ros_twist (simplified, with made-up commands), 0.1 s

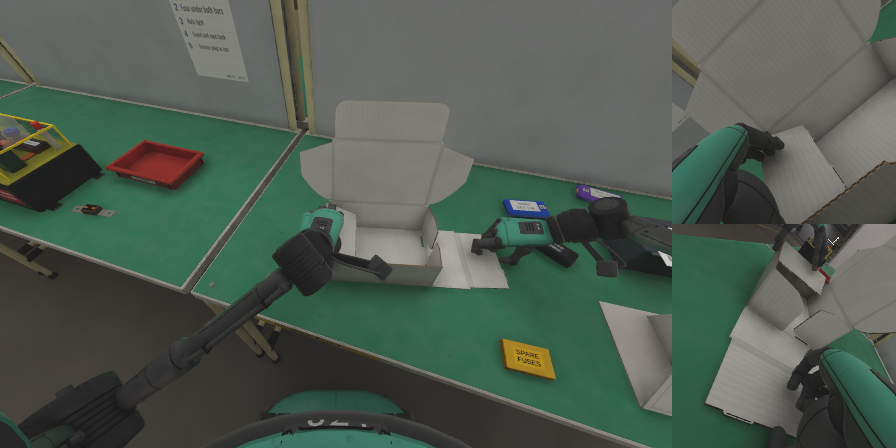R 440 -365 2, 6 19 -98, 24 95 19, 26, tips 17 18 107, 17 75 108, 6 44 74, -10 40 66, -21 39 59. L 429 6 82, 26 -1 -97, -95 16 -26, 96, tips 16 9 123, 21 -104 125, 4 -106 126, -13 -106 122, -28 -104 102. Base. Head 0 46. Camera 115 -3 528, 63 0 -77, 0 -100 0

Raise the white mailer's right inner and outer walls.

right_twist: {linear: {x: 0.000, y: 0.000, z: 0.000}, angular: {x: 0.00, y: 0.00, z: 0.00}}
right_gripper: {position: 0.009}
right_thumb: {thumb_x: 0.000, thumb_y: 0.000, thumb_z: 0.000}
right_index: {index_x: 0.000, index_y: 0.000, index_z: 0.000}
right_middle: {middle_x: 0.000, middle_y: 0.000, middle_z: 0.000}
right_ring: {ring_x: 0.000, ring_y: 0.000, ring_z: 0.000}
right_little: {little_x: 0.000, little_y: 0.000, little_z: 0.000}
left_twist: {linear: {x: 0.000, y: 0.000, z: 0.000}, angular: {x: 0.00, y: 0.00, z: 0.00}}
left_gripper: {position: 0.083}
left_thumb: {thumb_x: -0.007, thumb_y: -0.016, thumb_z: 0.007}
left_index: {index_x: 0.000, index_y: 0.000, index_z: 0.000}
left_middle: {middle_x: 0.000, middle_y: 0.000, middle_z: 0.000}
left_ring: {ring_x: 0.000, ring_y: 0.000, ring_z: 0.000}
left_little: {little_x: 0.000, little_y: 0.000, little_z: 0.000}
cmd_vel: {linear: {x: 0.000, y: 0.000}, angular: {z: 0.00}}
head: {pan: 0.00, tilt: 0.00}
